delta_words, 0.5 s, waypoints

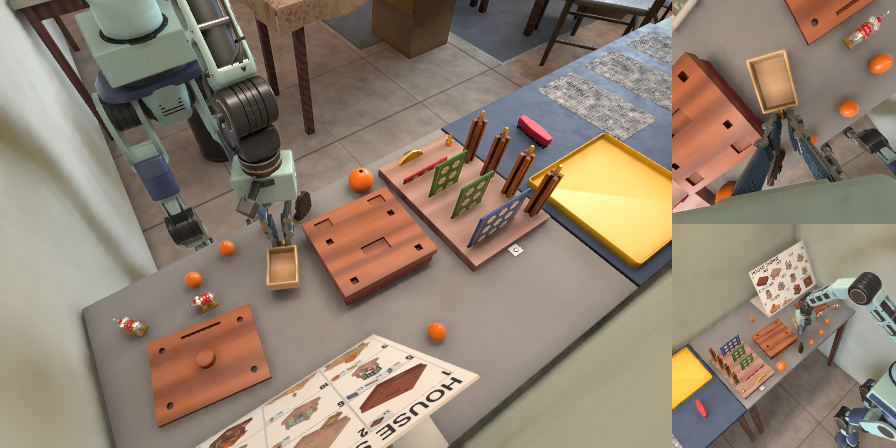R -128 589 393, 2 100 -9, -99 1 -11, 12. Base. Camera 629, -3 81 58, 100 4 0

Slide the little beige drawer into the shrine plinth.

R right 31 up 56 away 77 ccw 10 close 12
